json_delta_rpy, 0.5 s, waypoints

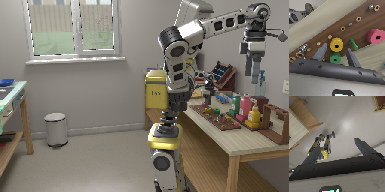R 302 -354 1331, 0 0 -100, 0 -100 0, 110. L 216 570 917, 0 0 -100, 31 95 0, 62. Base. Camera 105 -1325 1534, -18 94 -28, 98 18 -1

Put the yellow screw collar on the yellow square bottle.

{"right": {"position": {"x": 0.2, "y": 0.4, "z": 0.0}}, "left": {"position": {"x": 0.1, "y": -0.3, "z": -33.0}}}
